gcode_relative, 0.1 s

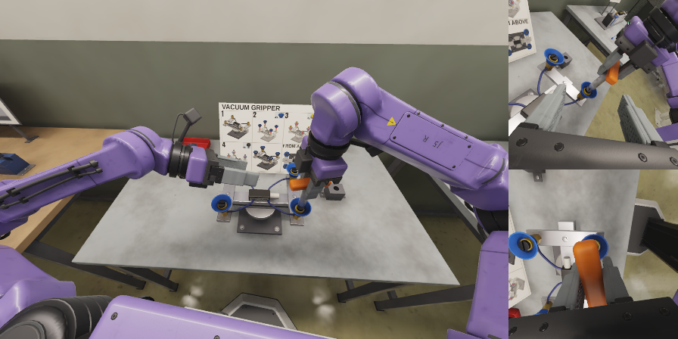R 385 -77 272, 1 1 -100, -95 -31 -1, 28. L 374 70 315, 27 -87 -40, -78 -45 44, 74. Base. Head 9 48. Camera 128 12 600, 67 11 -74, 16 -99 0

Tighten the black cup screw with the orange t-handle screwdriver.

T1 G91 G1 X0.1 Y0.0 Z2.9 A-0.1 B0.1 C1.2 S0.0
